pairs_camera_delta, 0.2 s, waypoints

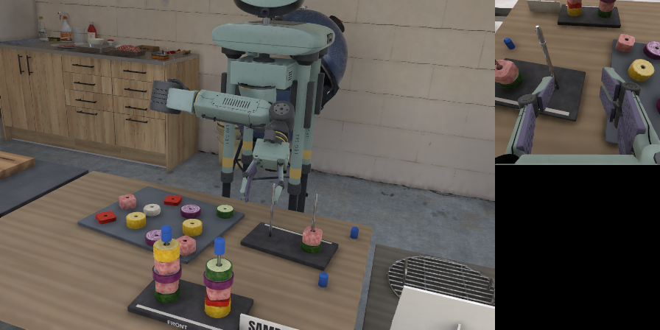R 30 70 1041, -26 80 -54, -96 -15 23, 62. Base. Camera 526, 5 -93 -35

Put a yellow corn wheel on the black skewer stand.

position x=-57 y=+0 z=-3 rotation rx=+0.2 ry=-2.8 rz=-1.1 | base forward=+0 left=+0 turn_left=+0.0
